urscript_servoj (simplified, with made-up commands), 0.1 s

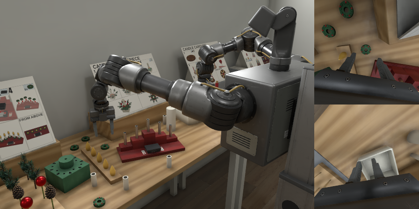R joints 111 20 -118 94 -68 19 -1, 559 -181 891, 0 1 -100, 28 96 0, 30. L joints 106 28 -130 61 -68 28 -77, 642 388 862, -1 0 -100, -35 -94 1, 62. Torso joints 641. Base. Camera -416 854 1432, 75 -55 -36, -60 -80 -2
right: servoj([1.9433, 0.3462, -2.0649, 1.6341, -1.1827, 0.3306, -0.0191])
right: rq_move(186)
left: servoj([1.8533, 0.4932, -2.2751, 1.0659, -1.1839, 0.4941, -1.3450])
left: rq_move(111)
set_torso([0.641])
set_base([0.000, 0.000, 0.0000])

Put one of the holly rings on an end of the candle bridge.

right: servoj([1.9429, 0.3480, -2.0650, 1.6359, -1.1820, 0.3297, -0.0191])
left: servoj([1.7702, 0.4959, -2.2396, 1.0309, -1.1526, 0.4380, -1.3544])
set_base([0.000, 0.000, -0.0002])
